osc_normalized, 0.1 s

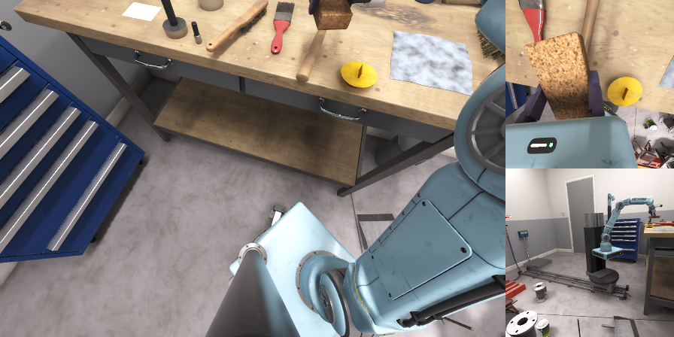R 425 451 1017, 26 33 -91, 78 -62 0, 60. Base. Camera -24 227 1250, 24 27 -93, 76 -65 0

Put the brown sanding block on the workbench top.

[0.125, -0.048, -0.036, 0.004, -0.005, -0.043, -0.43, 0.002, 0.001, 0.000]
